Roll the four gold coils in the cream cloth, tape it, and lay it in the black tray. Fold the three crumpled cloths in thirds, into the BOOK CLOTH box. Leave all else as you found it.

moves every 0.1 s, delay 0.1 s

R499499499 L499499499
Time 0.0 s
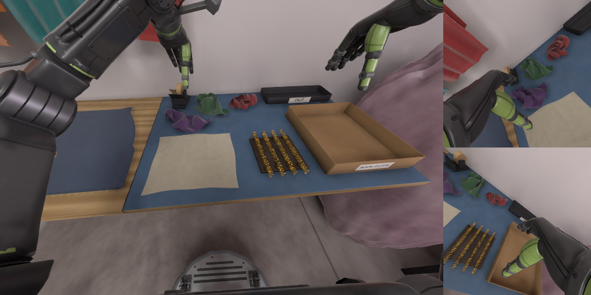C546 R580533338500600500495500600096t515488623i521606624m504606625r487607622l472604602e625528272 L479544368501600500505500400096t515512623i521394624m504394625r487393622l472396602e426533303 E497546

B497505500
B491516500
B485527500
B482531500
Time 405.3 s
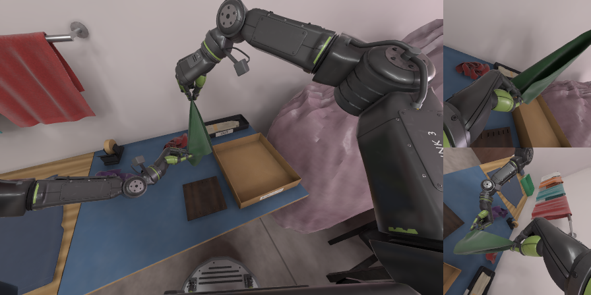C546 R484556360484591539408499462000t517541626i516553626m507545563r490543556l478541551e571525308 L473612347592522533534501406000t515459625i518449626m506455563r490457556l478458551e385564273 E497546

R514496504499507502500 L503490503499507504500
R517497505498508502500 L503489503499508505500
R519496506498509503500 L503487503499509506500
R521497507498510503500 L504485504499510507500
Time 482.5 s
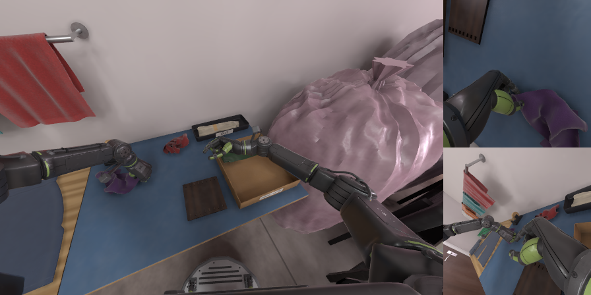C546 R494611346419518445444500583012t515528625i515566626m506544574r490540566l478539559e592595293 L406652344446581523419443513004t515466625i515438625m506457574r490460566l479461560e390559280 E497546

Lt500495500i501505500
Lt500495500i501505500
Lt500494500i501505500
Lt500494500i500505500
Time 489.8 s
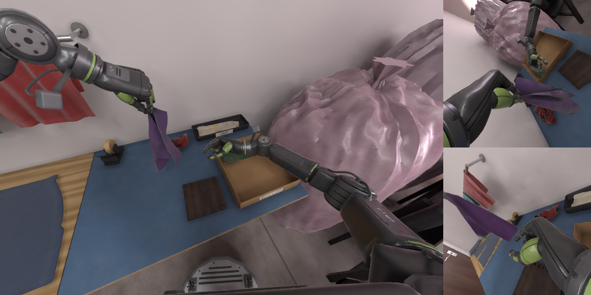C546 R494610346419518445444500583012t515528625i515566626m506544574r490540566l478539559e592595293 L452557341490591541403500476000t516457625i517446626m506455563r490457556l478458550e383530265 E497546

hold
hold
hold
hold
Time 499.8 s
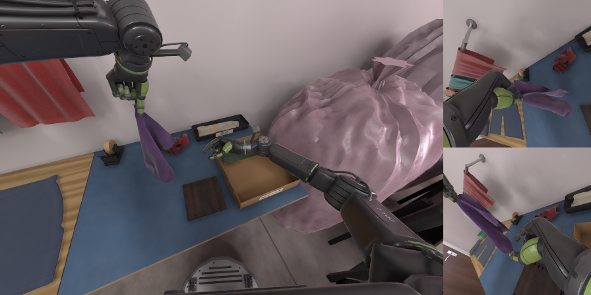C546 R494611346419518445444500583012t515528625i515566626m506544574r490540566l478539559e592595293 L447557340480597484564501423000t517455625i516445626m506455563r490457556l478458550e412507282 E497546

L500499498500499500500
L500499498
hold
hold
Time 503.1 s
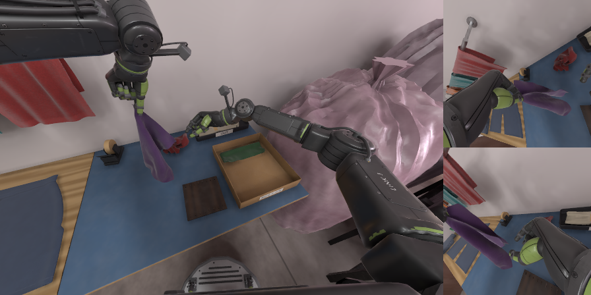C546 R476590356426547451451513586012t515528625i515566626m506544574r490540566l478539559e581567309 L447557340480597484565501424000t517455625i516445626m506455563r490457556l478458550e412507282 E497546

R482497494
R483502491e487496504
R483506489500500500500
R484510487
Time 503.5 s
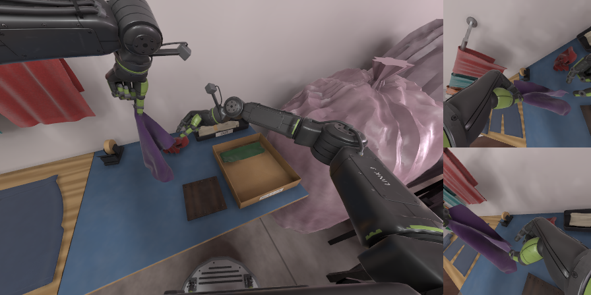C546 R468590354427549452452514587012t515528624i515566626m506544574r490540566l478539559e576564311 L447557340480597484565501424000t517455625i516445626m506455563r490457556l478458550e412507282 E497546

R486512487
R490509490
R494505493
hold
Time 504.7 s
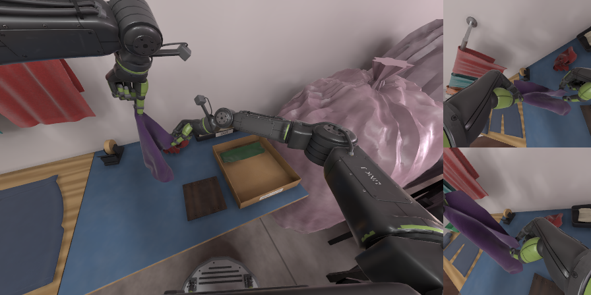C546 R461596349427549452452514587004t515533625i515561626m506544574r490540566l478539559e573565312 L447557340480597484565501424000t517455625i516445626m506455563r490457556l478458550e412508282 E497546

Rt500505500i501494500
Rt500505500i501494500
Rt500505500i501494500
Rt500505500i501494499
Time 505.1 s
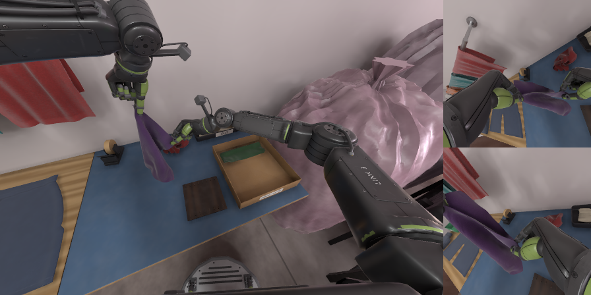C546 R461596349427549452452514587000t515538625i517554626m506544574r490540566l478539559e573565312 L447557340480597484565501424000t517455625i516445626m506455563r490457556l478458550e412508282 E497546

Rt500507499i501493498
Rt500508499
Rt501507498
Rt501514495i502485495m500500498r500500498l501501498
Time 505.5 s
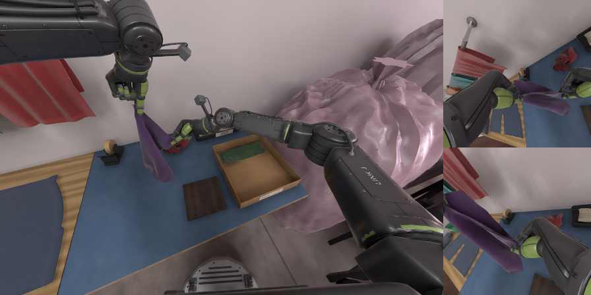C546 R461596349427549452452514587000t515539626i517555627m506544574r490540566l478539559e573565312 L447557340480597484565501424000t517455625i516445626m506455563r490457556l478458550e412508282 E497546

Rt502520492i503478492m500500497r500500497
Rt502522491i504478491m500500497l501500497
Rm500500497r500500497l500500497
Rm500500497r500500497
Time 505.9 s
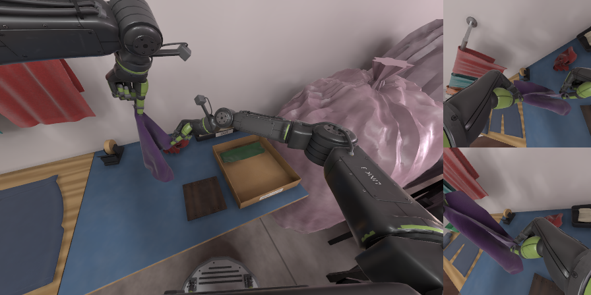C546 R461596349427549452452514587000t515539626i516553626m506544571r490540563l479539557e573565312 L447557340480597484565501424000t517455625i516445626m506455563r490457556l478458550e412508282 E497546

Rm500500497r500500497l500500498
Rm500500497r500500497l501501498
Rm500500497l501501498
Rm500500497r500501497l500501498
Rm500500497l500500498
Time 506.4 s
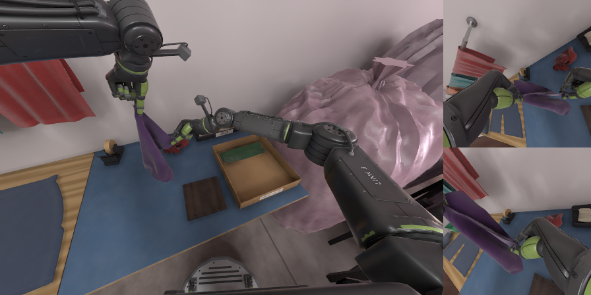C546 R461596349427549452452514587000t515539625i516554626m506544567r491540559l479540553e573565312 L447557340480597484565501424000t517455625i516445626m506455563r490457556l478458550e412508282 E497546

Rl500501498
Rm500501498r499501499l500501499
hold
Rr499501499
Rr500502499
hold
R501498499501500499500 L500499498500500499500
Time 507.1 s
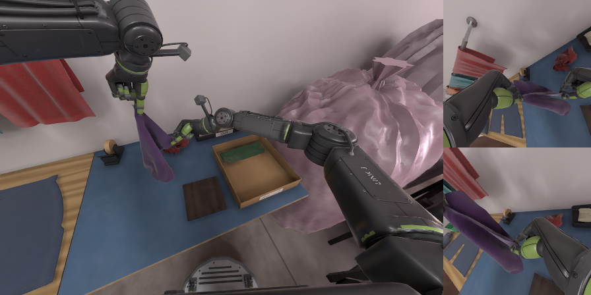C546 R461596349427549452452514587000t515539625i516554626m506545563r490542556l478542551e573565312 L447557340480597484565501424000t517455625i516445626m506455563r490457556l478458550e412508282 E497546

R502497500501499498500 L499499498
R504495500502499497500 L498500497501501498500
R506493501504498495500 L496501496502502497500
R508491502506497493500 L494502496503503495500
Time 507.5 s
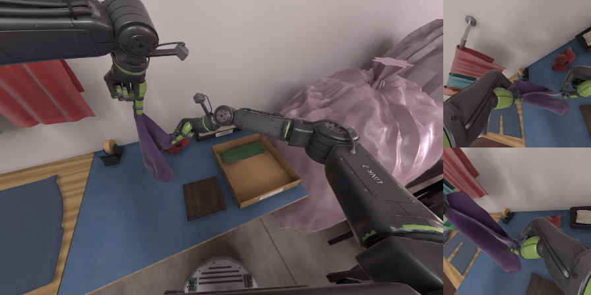C546 R462595350430553452452514587000t515539625i516554626m506545563r490543556l478542551e573563312 L446557340482597485564500423000t517455625i516445626m506455563r490457556l478458550e410508281 E497546

R509489503507496492500 L492503496504504494500
R511487504508495491500 L491504495504505493500
R512485504509494490500 L490505494505506492500
R511484504511493489500 L490506493506506491500
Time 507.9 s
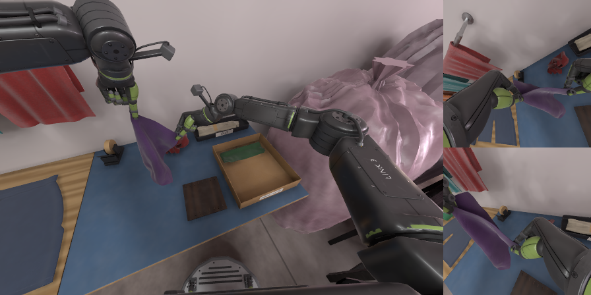C546 R467591352440566455448511585000t515539625i516554626m506545563r490543556l478542551e573557313 L442559339491599491559498419000t517455625i516445626m506455563r490457556l478458550e402511277 E497546

R510483504512492488500 L490506493506506491500
R508483502512492488500 L490507494506507491500
R506483501511492490500 L491507495506506490500
R504483500511491490500e489479499 L493508496506506490500
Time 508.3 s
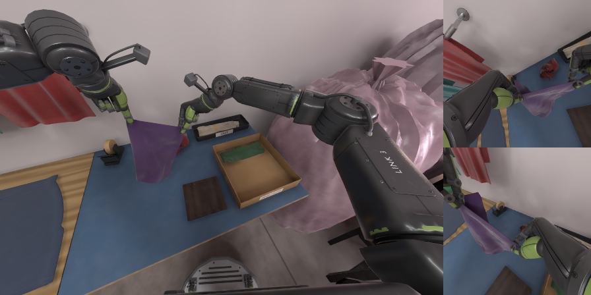C546 R471584354458582462440506580000t515539625i516554626m506545563r490543556l478542551e571547313 L438563337504600500550498414000t517455625i516445626m506455563r490457556l478458550e390519268 E497546

R504482499511489490500 L495508496506506490500e481518479
R503482498512488491500 L496508496506505490500
R502482498512488492500 L497508497506505490500
R502483498511488492500 L499510497506505490500
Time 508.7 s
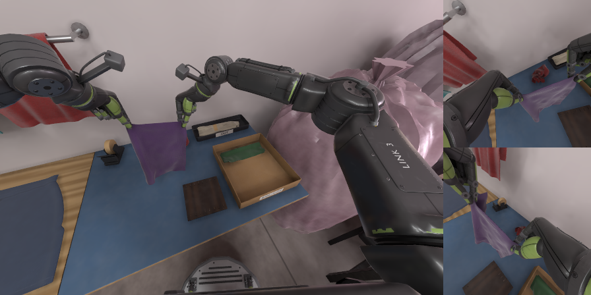C546 R473578354476593471428503570000t515539625i516554626m506545563r490543556l478542551e567539312 L436567336519598508543499410000t517455625i516445626m506455563r490457556l478458550e382527259 E497546

R501482498511487492500 L499509497506504490500
R501483498511486493500 L500509498506504490500
R501484498511486494500 L501510498505505489500
R501486498511486496500 L502511498505505489500
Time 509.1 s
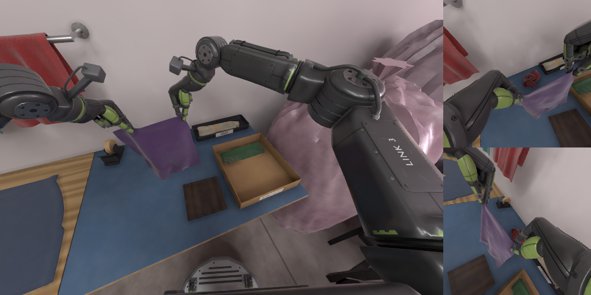C546 R473571354492598484416502554000t515539625i516554626m506545563r490543556l478542551e563534312 L436571336535593515537501407000t516455625i516445626m506455563r490457556l478458550e376536251 E497546

R501487497510486497500 L502510499505504489500
R501488497509487497500 L502510499504504489500
R500489497509487498500 L503511499504504489500
R499489496510486499500 L504512500504504488500
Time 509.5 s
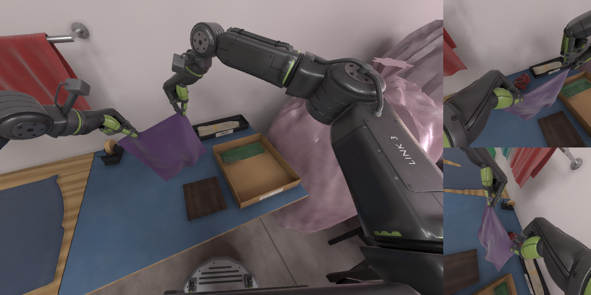C546 R473566355499600498407500536000t515539625i516554626m506545563r490543556l478542551e561532311 L437576336551584517530501405000t516455625i516445626m506455563r490457556l478458550e374544244 E497546

R500489496510485499500 L505513500503504488500
R499489496510485498500e496495498 L505512500503504488500
R498490496509485499500 L506512500503504488500
R498490496509485499500 L507514500503504488500
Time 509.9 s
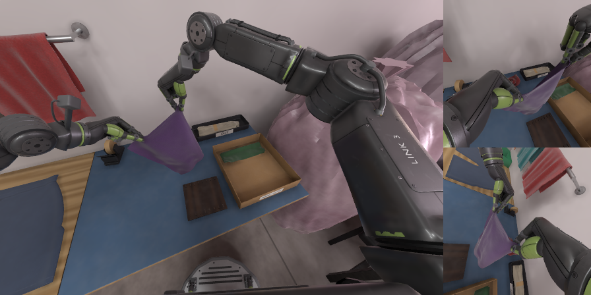C546 R472562354500599513401498514000t515539625i516554626m506545563r490543556l478542551e560530311 L440581337566573518525501403000t516455625i516445626m506455563r490457556l478458550e372548240 E497546

R498491496509485500500i504478491 L508514501502504488500
R497492495510484500500 L509514501502504487500
R497492495510484501500 L511514501502504487500
R496492495509484501500 L511514502502503488500
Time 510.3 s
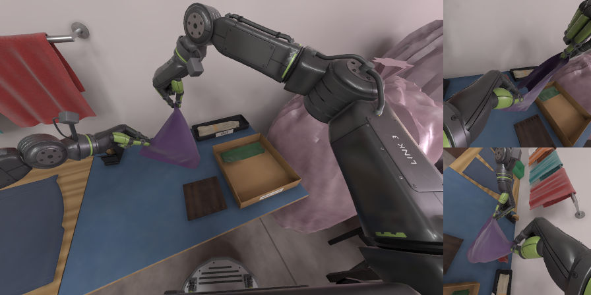C546 R470559353496596526400499491000t515539625i517554626m506545563r490543556l478542551e559531311 L443587337580558515519500402000t516455625i516445626m506455563r490457556l478458550e372550240 E497546

R497493495508485501500 L511514502501503489500
R497495496506487501500 L511512502501503490500
R498496496505488501500 L511511501501502492500
R498495497505490501500e497499499 L509509500501502493500
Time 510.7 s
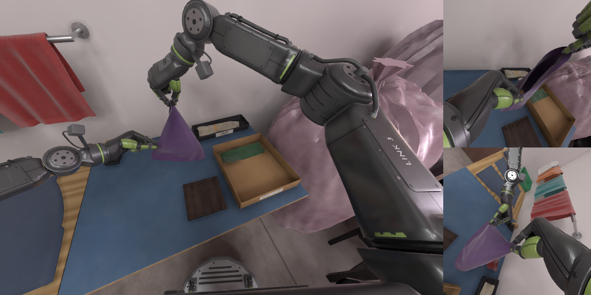C546 R468557352488593535405500470000t515539625i517554626m506545563r490543556l478542551e558532311 L448592339589544513514500401000t516455625i517445626m506455563r490457556l478458550e373554244 E497546

R499495497504493501500 L508507500501502495500
R500496498503496501500 L506504499500501496500
R501496498501497501500 L505502498
L503501498500501499500
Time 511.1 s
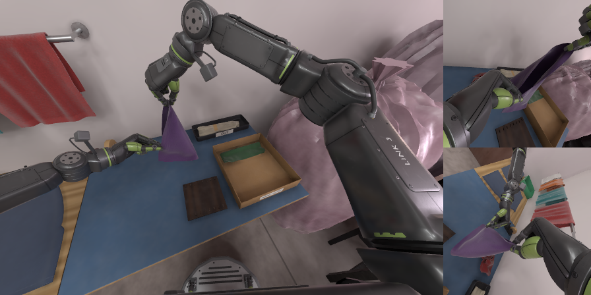C546 R467556351484591539408500460000t516539625i517554626m506545563r490543556l478542551e558533311 L450594339592537512513500401000t516455625i517445627m506455563r490457556l478458550e374559245 E497546

L503501498
L502501498
hold
hold
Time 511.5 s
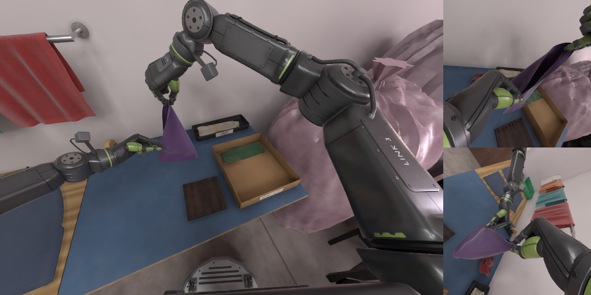C546 R467556351483591538409500459000t516539625i517554626m506545563r490543556l478542551e558533311 L450594340592537512513500401000t516455625i517445627m506455563r490457556l478458550e374560245 E497546

hold
hold
hold
hold
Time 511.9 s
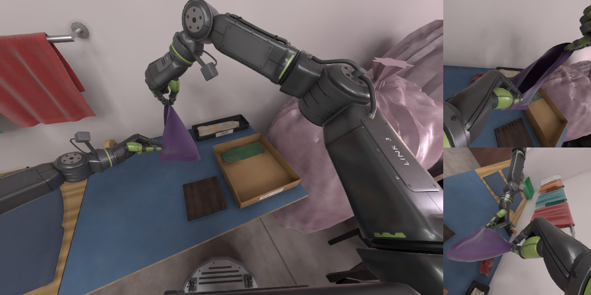C546 R467556351483591538409500460000t516539625i517554626m506545563r490543556l478542551e558533311 L450594340592537512513500401000t516455625i517445627m506455563r490457556l478458550e374560245 E497546

hold
hold
hold
hold
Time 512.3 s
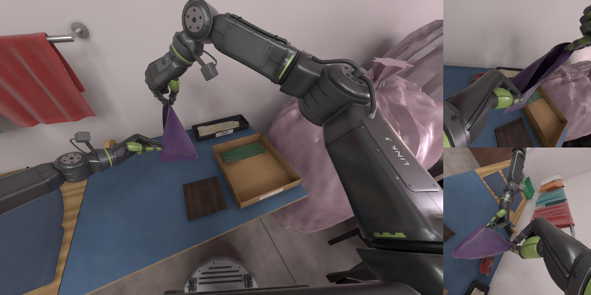C546 R467556351483591538409500460000t516539625i517554626m506545563r490543556l478542551e558533311 L450594340592537512513500401000t516455625i517445627m506455563r490457556l478458550e374560245 E497546

hold
hold
hold
hold
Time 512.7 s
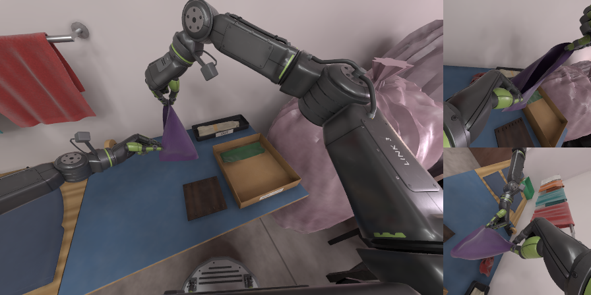C546 R467556351483591538409500460000t516539625i517554626m506545563r490543556l478542551e558533311 L450594340592537512513500401000t516455625i517445627m506455563r490457556l478458550e374560245 E497546

hold
hold
hold
hold
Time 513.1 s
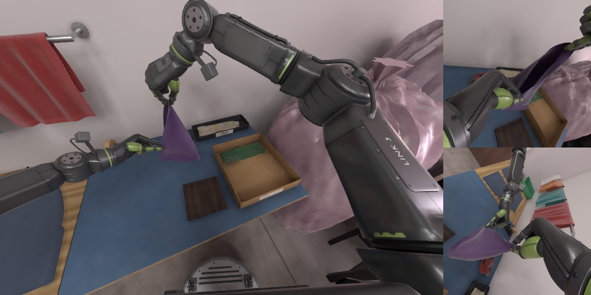C546 R467556351483591538409500460000t516539625i517554626m506545563r490543556l478542551e558533311 L450594340592537512513500401000t516455625i517445627m506455563r490457556l478458550e374560245 E497546

hold
hold
hold
hold
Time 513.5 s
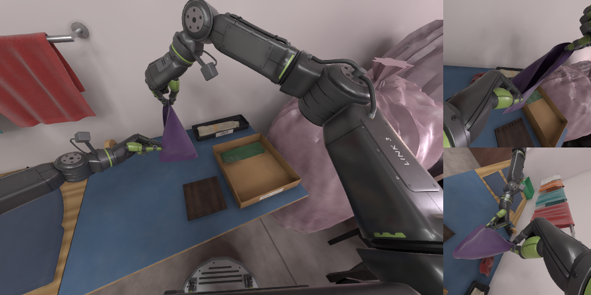C546 R467556351483591538409500460000t516539625i517554626m506545563r490543556l478542551e558533311 L450594340592537512513500401000t516455625i517445627m506455563r490457556l478458550e374560245 E497546

hold
hold
hold
hold
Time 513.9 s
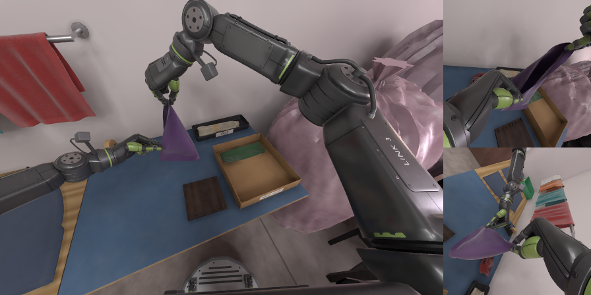C546 R467556351483591538409500460000t516539625i517554626m506545563r490543556l478542551e558533311 L450594340592537512513500401000t516455625i517445627m506455563r490457556l478458550e374560245 E497546

hold
hold
hold
hold
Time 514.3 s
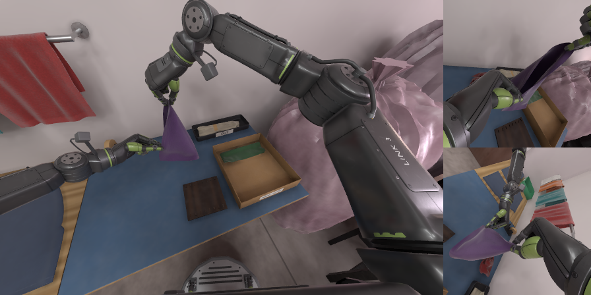C546 R467556351483591538409500460000t516539625i517554626m506545563r490543556l478542551e558533311 L450594340592537512513500401000t516455625i517445627m506455563r490457556l478458550e374560245 E497546

hold
hold
hold
hold
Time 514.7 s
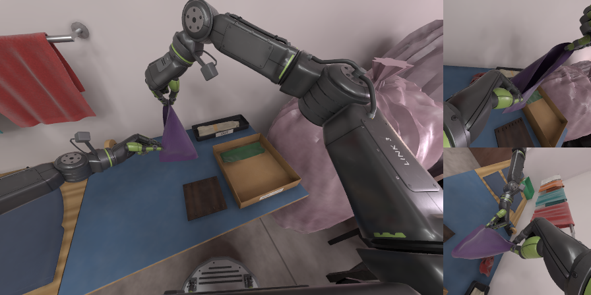C546 R467556351483591538409500460000t516539625i517554626m506545563r490543556l478542551e558533311 L450594340592537512513500401000t516455625i517445627m506455563r490457556l478458550e374560245 E497546

hold
hold
hold
hold
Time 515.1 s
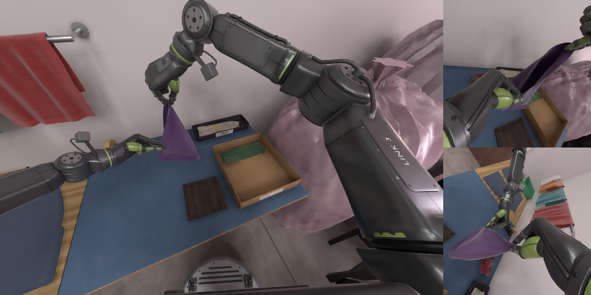C546 R467556351483591538409500460000t516539625i517554626m506545563r490543556l478542551e558533311 L450594340592537512513500401000t516455625i517445627m506455563r490457556l478458550e374560245 E497546

hold
hold
L503498498t501480492
L503496499t500488496i502514495m500500502r500501502l500501501
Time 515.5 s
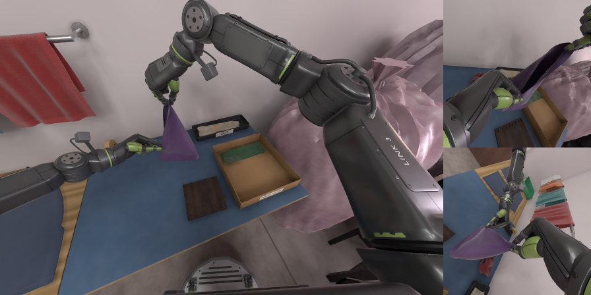C546 R467556351483591538409500460000t516539625i517554626m506545563r490543556l478542551e558533311 L450594340592537512513500401000t516455625i517445627m506455563r490457556l478458550e374560245 E497546

L503497499t500505499i500500498m500503505r500502507l501501503
Lt499515500i498491499m500500508r500502506l501502508
Lt499516499i497487500m500500506r500501507l501502505
Lt499515499i498489500m500500503r500501505l500501502
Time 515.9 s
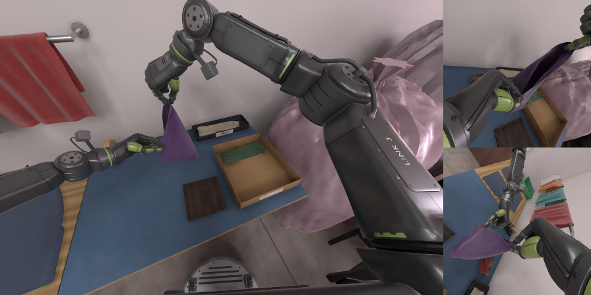C546 R467555352483591538408500460000t516539625i517554626m506545563r490543556l478542551e558533311 L451594340592537512513500401000t516464625i516441625m506456569r490459562l479460556e374560246 E497546

L499499498500501500500t500506499i500496499m500500502r500501503l500500502
L495501497500502499500m500500502r500500502l500500502e500509495
L490505496500502498500t500499500i500501500m500500502e500513492
L487508495500502497500m500500502l500500501e500512492
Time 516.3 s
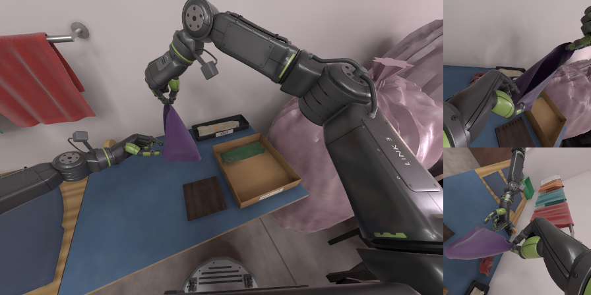C546 R467555351483591538408500460000t516539625i517554626m506545563r490543556l478542551e558533311 L449595339593536510511499401013t515473624i515434625m506456573r490460566l478461558e373561245 E497546

L489509496501502496500e501514494
L493511497501502495500m500500501e502517496
L496513497500502495500e504521498
L498515497500502495500e505523498
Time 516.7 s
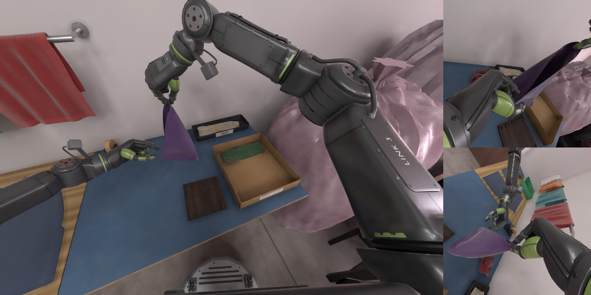C546 R467555351483591538409500460000t516539625i517554626m506545563r490543556l478542551e558533311 L444599338595530507508500400012t515472624i515434625m506456574r490460567l478461559e374567242 E497546

L499517497500501495500e506525497
L500517498501500495500e507526497
L500514498501500496500e506521498
L501509498500500497500e505514499
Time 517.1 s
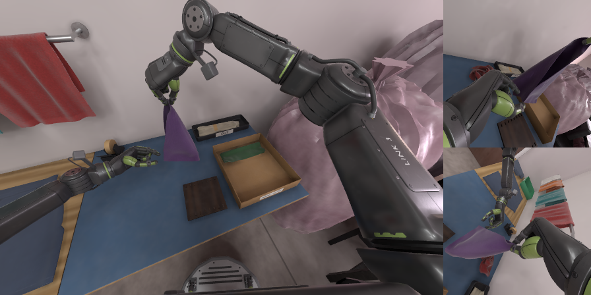C546 R467556351483591538408500460000t516539625i517554626m506545563r490543556l478542551e558533311 L443606337597523506506500400012t515472624i515434625m506456574r490460567l478461559e376577240 E497546

L501504498
hold
hold
hold
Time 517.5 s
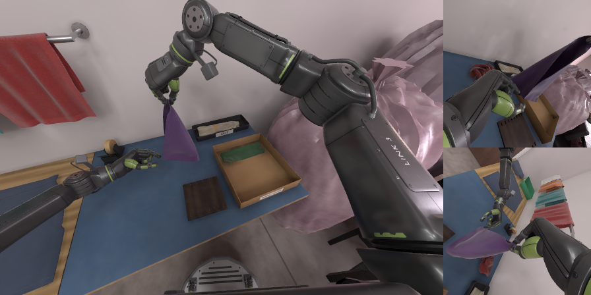C546 R467556351483591538409500460000t516539625i517554626m506545563r490543556l478542551e558533311 L443609337598521506506499400012t515472624i515434625m506456574r490460567l478461559e377581240 E497546

hold
hold
hold
L502498499
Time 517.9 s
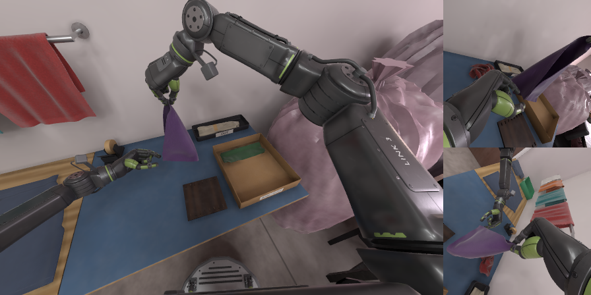C546 R467556351483591538408500460000t516539625i517554626m506545563r490543556l478542551e558533311 L443609337598521506506499400012t515472624i515434625m506456574r490460567l478461559e377581240 E497546

hold
hold
L501499499
hold
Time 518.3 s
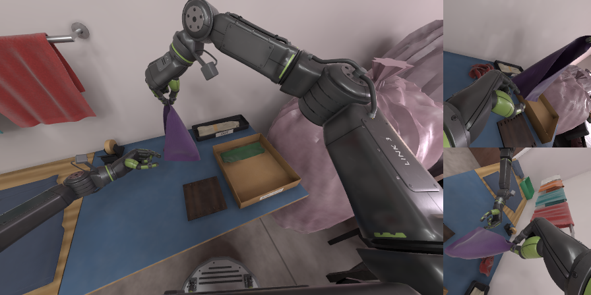C546 R467556351483591538408500460000t516539625i517554626m506545563r490543556l478542551e558533311 L444608337598521506506499400012t515472624i515434625m506456574r490460567l478461559e377580240 E497546

hold
hold
hold
hold
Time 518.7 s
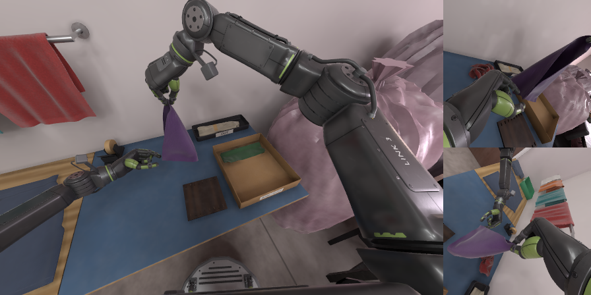C546 R467556351483591538409500460000t516539625i517554626m506545563r490543556l478542551e558533311 L444608337598521506506499400012t515472624i515434625m506456574r490460567l478461559e377581240 E497546

hold
hold
hold
hold
hold
